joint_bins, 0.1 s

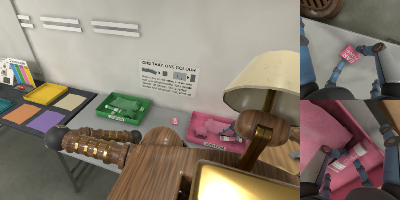R joints 29 81 -101 74 85 -76 -135, 796 -155 834, 0 2 -100, -100 0 0, 32, tips 0 -26 178, 115 0 177, 0 26 179, -121 0 176. L joints 101 97 -126 140 65 -62 14, 318 471 838, 0 0 -100, -87 49 0, 56, tips 0 38 179, 146 0 157, 0 -38 179, -142 0 161. Torso joints 321. Base. Camera -303 141 1908, 75 28 -60, 35 -94 -1

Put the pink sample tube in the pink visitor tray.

128 128 128 128 128 128 128 23 128 128 128 128 128 128 128 128 128 128 128 128 128 127 127 127 127 128 128 73 128 128 128 128 128 128 128 128 128 128 128 128 128 128 128 128
